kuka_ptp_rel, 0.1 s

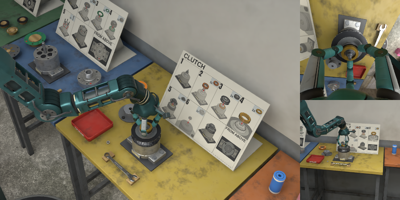R joints -4 22 83 7 -66 169, 570 43 964, 0 -1 -100, -97 -25 0, 46, tips 0 -31 153, 28 16 152, -28 16 152. Torso joints 830. Camera 443 -976 2177, 10 69 -72, 99 -14 0

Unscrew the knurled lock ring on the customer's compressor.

PTP_REL {A1 0.32, A2 0.22, A3 -0.34, A4 1.89, A5 -0.54, A6 -3.24}
GRIP(28.5)
SET_thumb({thumb_x 0.0, thumb_y 2.6, thumb_z -1.0})
SET_index({index_x -1.0, index_y -0.6, index_z 0.0})
SET_middle({middle_x 0.9, middle_y -0.5, middle_z 0.0})
